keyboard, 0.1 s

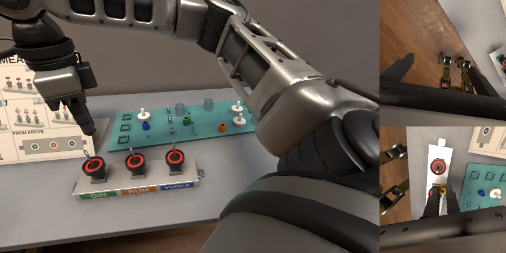R -205 213 255, 1 100 0, -48 0 88, 14. L -473 104 10, 0 100 0, 68 0 74, 110. Base. Head -47 41. Camera 1283, 0 65 76, 100 0 0

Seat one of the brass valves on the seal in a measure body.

R> a4 f10 s4 x3
